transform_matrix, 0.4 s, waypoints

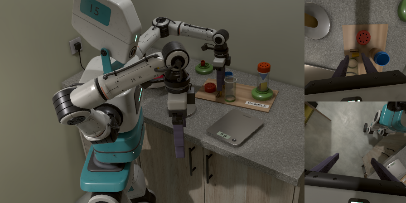R 324 -392 383, 0 0 -100, 0 100 0, 128. L 483 403 70, 0 0 -100, 28 96 0, 50. Base. Camera 386 -1257 1076, -13 83 -54, 99 9 -10
right matrix: -1.000 0.001 0.001 0.324 0.001 1.000 0.000 -0.392 -0.001 0.000 -1.000 0.383; gripper: 0.128
left matrix: -0.959 0.282 -0.001 0.483 0.282 0.959 0.001 0.403 0.001 0.000 -1.000 0.070; gripper: 0.050
base: 0.000 0.000 0.000

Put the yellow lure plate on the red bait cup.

left matrix: -0.960 0.281 -0.001 0.482 0.281 0.960 0.000 0.403 0.001 0.000 -1.000 0.056
